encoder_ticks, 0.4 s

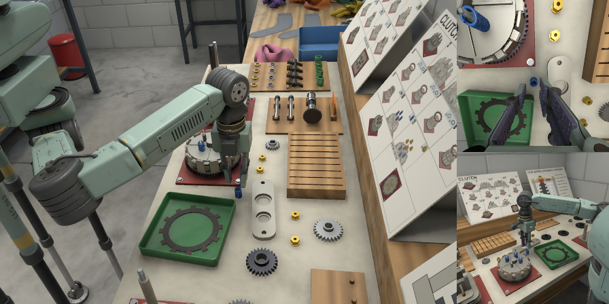R joints 59 103 -77 107 -73 98 -38, 684 -23 68, -1 1 -100, 100 -2 -1, 25. Torso joints 594. Base. Camera 832 -716 691, -18 77 -61, 98 16 -9
2715,3221,1175,3267,1218,3167,1621,25,594,0,0,2048

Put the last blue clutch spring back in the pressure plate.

2718,3209,1161,3276,1202,3157,1602,25,593,0,0,2048
